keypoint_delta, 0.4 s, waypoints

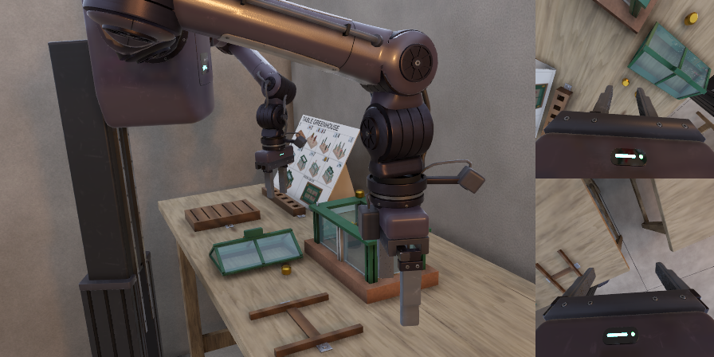R 144 318 578, 0 100 0, 0 0 -100, 110. L -1 402 1322, 0 100 0, -66 0 -75, 42. Base. Camera 1391, -2 27 96, 100 7 0

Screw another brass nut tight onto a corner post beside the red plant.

R500501499 L415565509529501488473500516 B500500500
